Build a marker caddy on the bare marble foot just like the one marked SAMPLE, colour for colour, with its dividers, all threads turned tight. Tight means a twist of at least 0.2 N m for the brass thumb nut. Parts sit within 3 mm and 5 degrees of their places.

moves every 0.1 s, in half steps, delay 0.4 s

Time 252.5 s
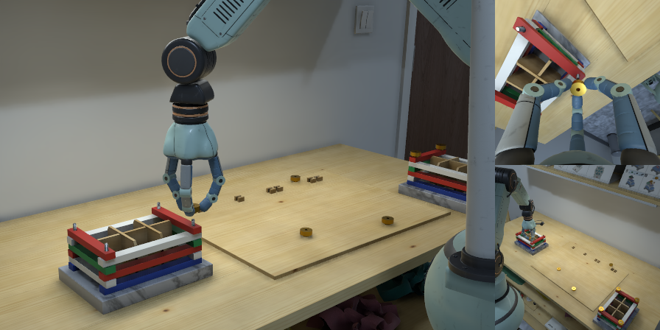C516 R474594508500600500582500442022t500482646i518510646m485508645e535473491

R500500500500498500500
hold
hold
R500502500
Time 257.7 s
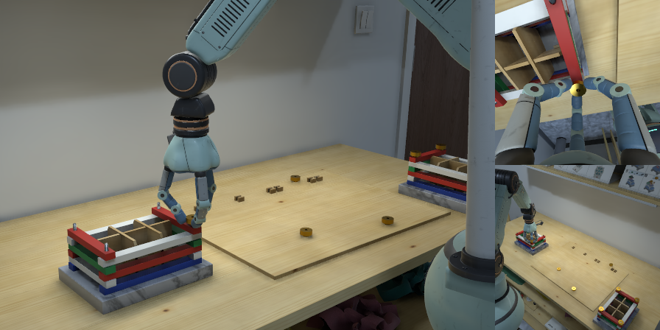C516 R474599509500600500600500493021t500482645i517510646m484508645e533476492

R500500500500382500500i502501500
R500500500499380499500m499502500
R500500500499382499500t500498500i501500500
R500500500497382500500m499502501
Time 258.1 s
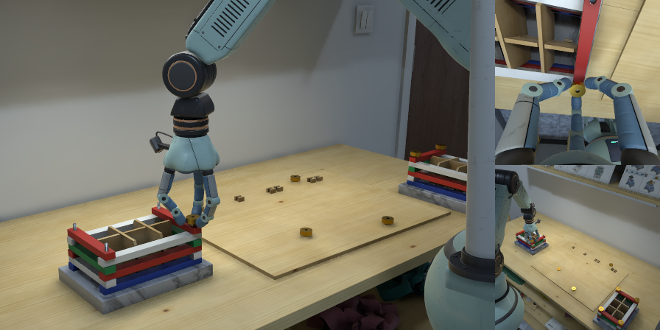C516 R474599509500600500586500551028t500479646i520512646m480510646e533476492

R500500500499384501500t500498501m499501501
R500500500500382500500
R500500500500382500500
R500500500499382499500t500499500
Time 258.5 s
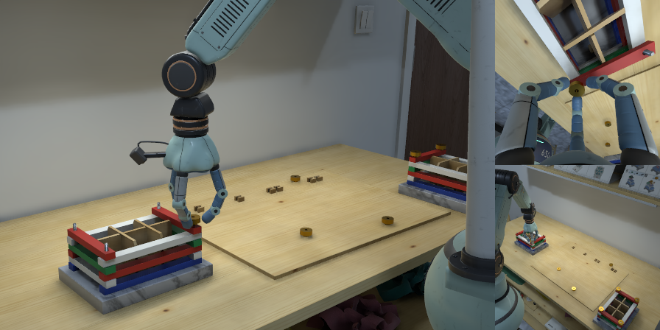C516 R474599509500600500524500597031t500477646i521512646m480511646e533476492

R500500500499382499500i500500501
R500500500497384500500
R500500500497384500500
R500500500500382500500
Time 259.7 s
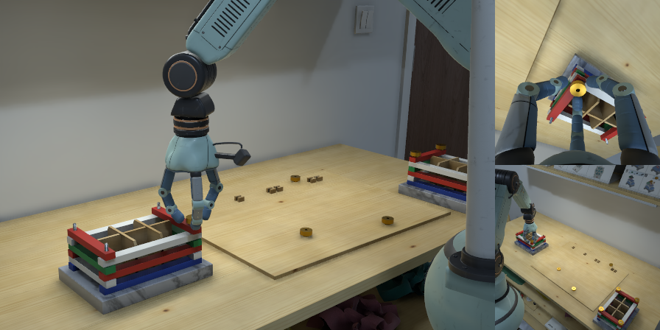C516 R474599509500600500436500423034t500475647i522512647m479512647e533476492

R500500500500382500500
R500500500500380500500
R500500500500384500500
R500500500500418500500
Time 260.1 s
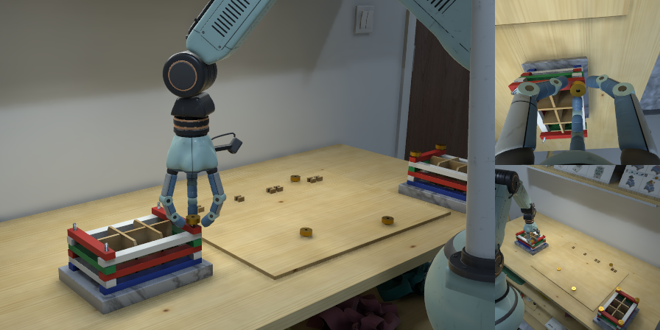C516 R474599509500600500530500405034t500475647i522512647m479512647e533476492

R500500500500464500500
hold
hold
Rt500505500i495497500m505497500
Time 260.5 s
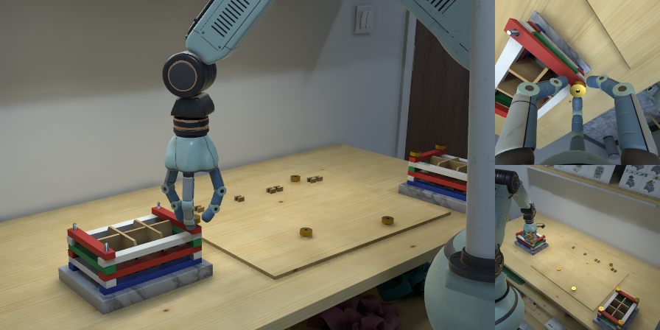C516 R474599509500600500589500455034t500475647i522512647m479512647e533476492

R499500499500504500500
R499500499500508500500t500505500i495497500m505497500
R499500499500516500500t500505500i495497499m505498499
R499500499500534500500t500501500i497499499m502499499
R499500499500572500500t500503499i493497497m506496497
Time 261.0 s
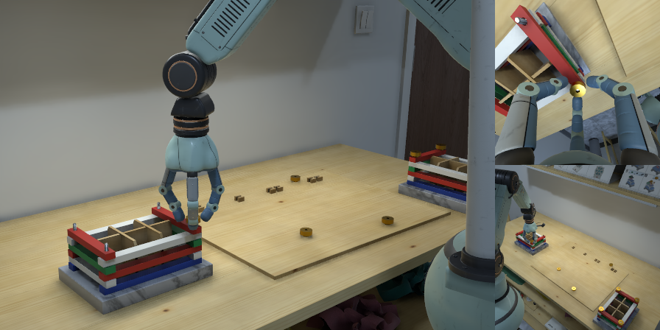C516 R474599509500600500590500457030t500477647i520511647m480511647e533476492

R500500500500604500500t500506496i488495494m510493494
R500500500500616500500t500509495i485493492m512492493
R500500500500616500500t500508496i486494493
R500500500500618500500
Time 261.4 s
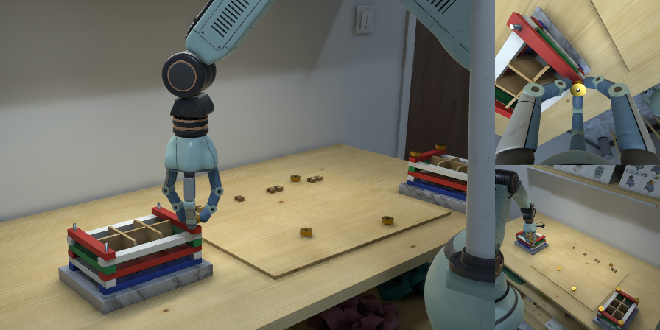C516 R474599509500600500583500445023t500481647i518509647m484510647e533476492

R499498499500620500500m511493495
R499498499500620500500
R499498499501618499500
R499500499501616499500
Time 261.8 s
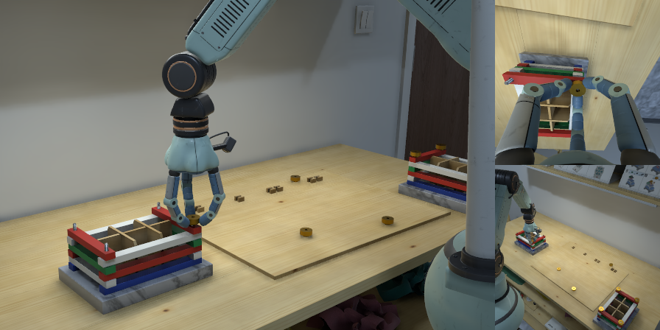C516 R474599509500600500516500401020t500482645i517508646m485509646e533476492

R499500499500618500500
R500498500500618500500
R500500500500620500500
R499500499501618499500
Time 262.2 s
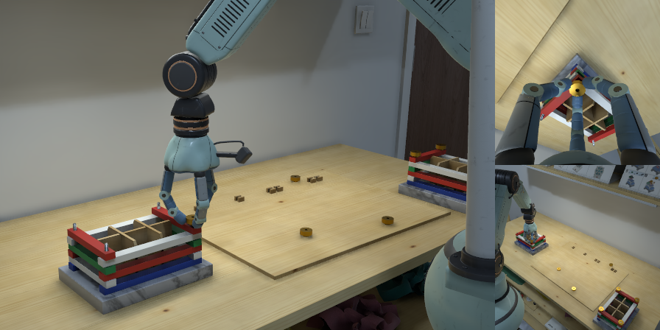C516 R474599509500600500433500426020t500481646i517508646m485508646e533476492

R499498499501616499500
R499500499500618500500
R499500499500618500500i489495495m512495494
R500500500500618500500
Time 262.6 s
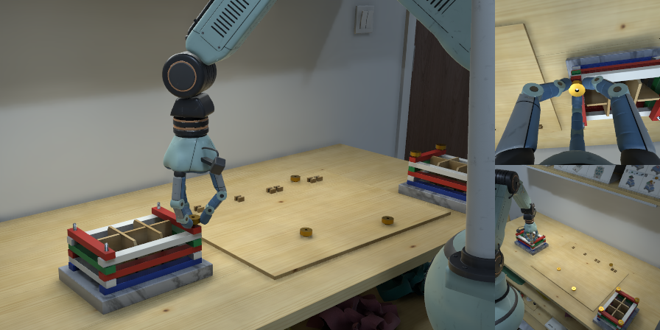C516 R474599509500600500402500518020t500481646i516508646m484508646e533476492

R499500499501618501500
R499500499501618499500
R499500499501618499500
R499500499500616500500m513493493
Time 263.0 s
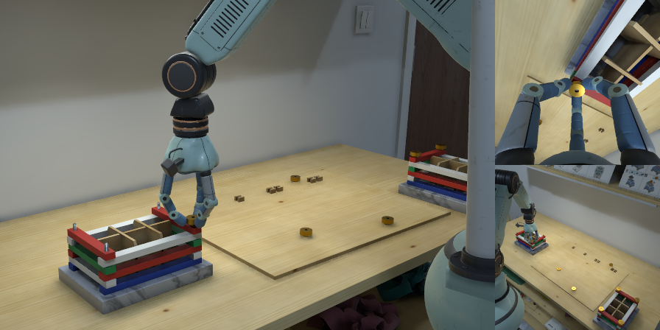C516 R474599509500600499442501582020t500481646i515508646m484508647e533476493

R499500499501618501500
R499500499503618500500
R499500499500618500500
R497500500500620500500
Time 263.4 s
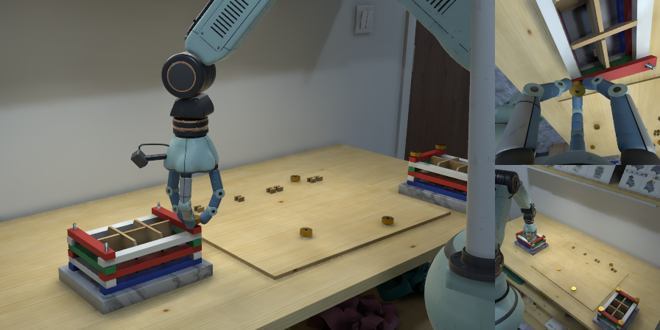C516 R474599509500600500538500593020t500482645i516508646m484509647e533476493

R499500501501602499500i487493494
R500500500500560500500
hold
hold
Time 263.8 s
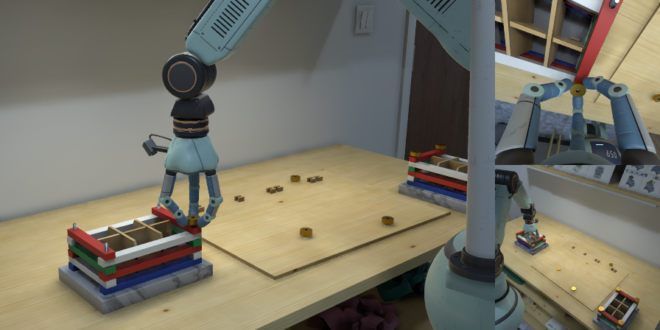C516 R474600509500600499596500528020t500482645i517508647m485510646e533476493

R497498500500488500500t500506497i488494494m510493494
R497498500500472500500t500503499i495497498m505497498
R497498500500436500500t500499500i501500500m500501500
R499496499500400500500t500497500i503500500m499502500
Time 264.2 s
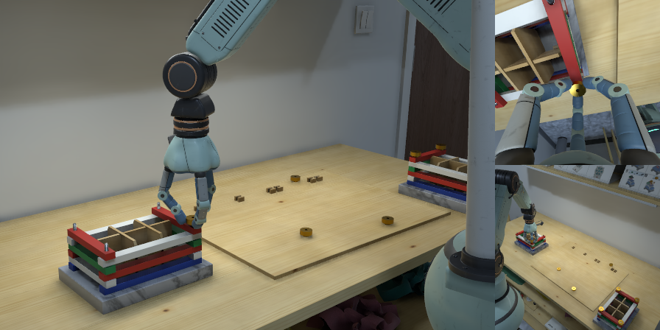C516 R474600509500600499600500491020t500482645i517508647m485510646e533476493

R500498500500384500500t500495500i504501500m497503500
R500500500500380500500i503501499
R500500500500382500500t500498500
R500500500500382500500t500499501i502502500m498501500
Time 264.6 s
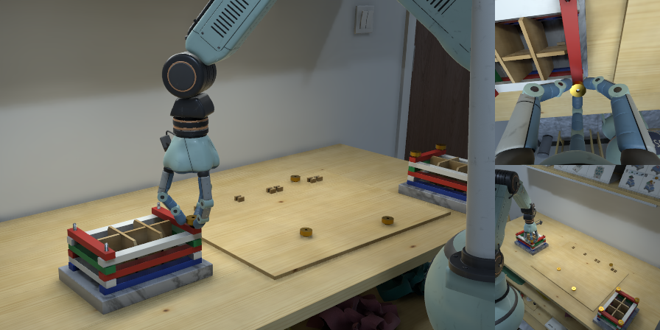C516 R474599509500600499599500516022t500482646i517510647m483510647e533476493

R501500501499382499500t500499501
R500500500499384499500t500498501
R500500500497384500500m499500500
R500500500497384500500
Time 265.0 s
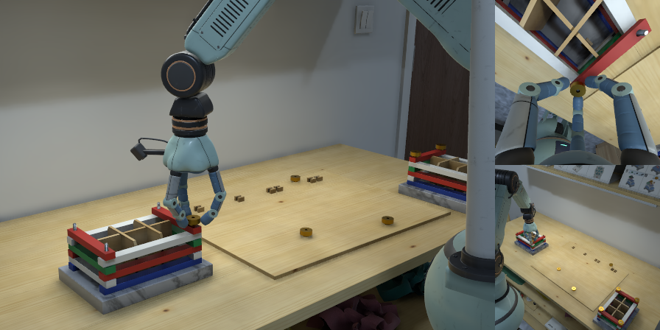C516 R474599509500600501539499592030t500477646i521511646m480512647e533476492

R500500500500380500500t500499500
R500500500500380500500
R500500500499384499500
R500500500499382499500
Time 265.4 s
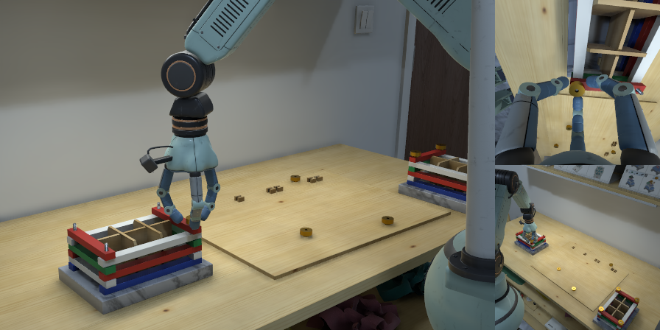C516 R474599509500600500464500593033t500476647i522512647m479513647e533476492

R500500500500382500500
R500500500500382500500
R500500500499382499500
R500500500499382499500
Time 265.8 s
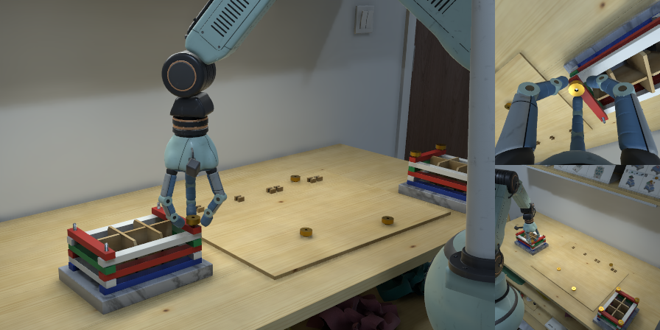C516 R474599509500600500402500519033t500475647i522512647m479513647e533476492

R500500500500380500500
R500500500500382500500
R500500500499384499500
R500500500499382499500
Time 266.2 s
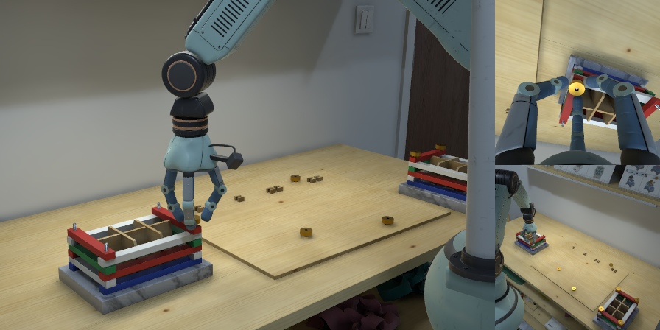C516 R474599509500600500417500444034t500475647i522512647m479513647e533476492

R500500500500382500500
R500500500499384501500
R500500500499382499500
R500500500500390500500
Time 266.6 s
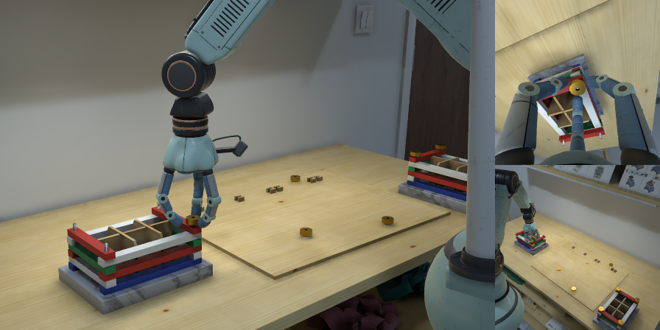C516 R474599509500600500492500400034t500475647i522512647m479513647e533476492

R500500500500432500500
R500500500500474500500
hold
hold
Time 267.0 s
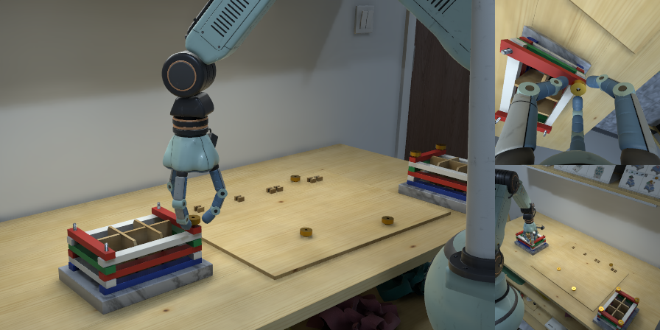C516 R474599509500600500579500439034t500475647i522512647m479513647e533476492

Rt500505500i495498500m505497500
R501500501500504500500
R501500501500506500500t500505500
R501500499500514500500t500505500i495497500m505497500
